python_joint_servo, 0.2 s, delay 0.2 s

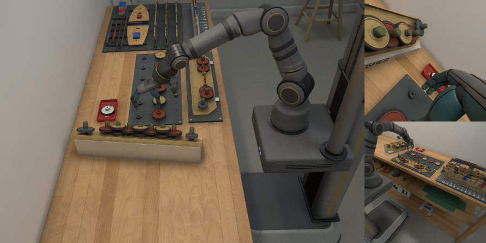R joints 34 20 44 97 -31 31 24, 574 36 873, 4 0 -100, 100 2 4, 60, tips 13 3 104, 20 76 105, 6 75 105. Torso joints 384. Base. Camera 427 983 1673, 2 -73 -68, -100 0 -4
arm.servo_j([0.595, 0.357, 0.771, 1.701, -0.540, 0.538, 0.414])
arm.gripper.move(0.060)
arm.move_thumb(0.013, 0.003, 0.104)
arm.move_index(0.020, 0.076, 0.105)
arm.move_middle(0.006, 0.075, 0.105)
torso.move(0.384)
base.move(0.000, 0.000, 0.000)

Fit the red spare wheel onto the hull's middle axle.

arm.servo_j([0.642, 0.249, 0.804, 1.860, -0.472, 0.495, 0.414])
arm.move_thumb(0.012, 0.004, 0.104)
